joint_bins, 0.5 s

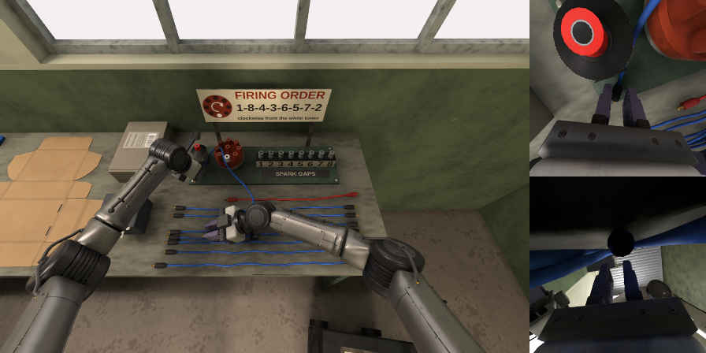R joints 49 11 -81 78 104 -34 116, 451 162 43, -11 89 -45, -99 -13 0, 19. L joints 48 28 -48 69 51 -75 -5, 657 237 49, 26 -16 -95, -52 -85 0, 21. Torso joints 395. Base. Head 0 58. Camera 229 0 710, 53 0 -85, 0 -100 0

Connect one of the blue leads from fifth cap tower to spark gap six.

122 125 131 120 131 126 117 51 127 124 127 118 127 134 124 56 128 128 128 128 128 128
